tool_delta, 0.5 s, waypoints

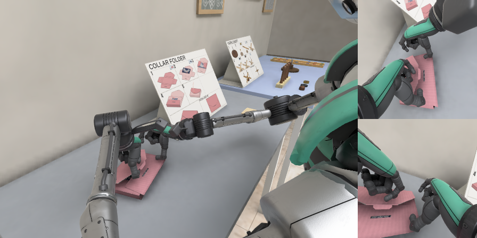R -102 429 608, -50 87 -2, -67 -37 65, 47, tips 14 2 112, 15 83 114, 6 44 74, -10 41 66, -22 39 60. L -115 423 497, 11 99 -9, 11 -10 -99, 30, tips 16 -16 107, 16 -78 108, 6 -44 74, -10 -40 66, -21 -39 60. Base. Camera 1289, 0 46 89, 100 -1 0

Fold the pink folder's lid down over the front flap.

R507501490513494489501t500499500i499500501m500500500r500500500l500500500 L494508505501501494501t500500500i500500499m500501499r499500500l500499499 B500500500
